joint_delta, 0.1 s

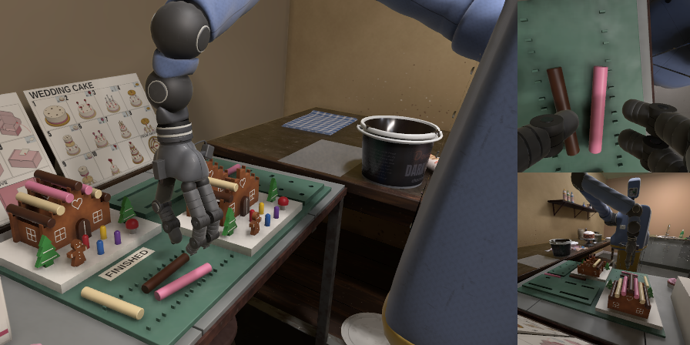R joints 114 5 -113 115 -58 21 20, 540 137 105, -14 0 -99, -99 1 14, 38, tips 0 -35 177, 15 26 178, -15 25 179. Torso joints 620. Camera 13 620 503, 57 -74 -36, -78 -62 4

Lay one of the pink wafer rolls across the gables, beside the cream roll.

R477497493496508482498493t500501499i500498499m500497499
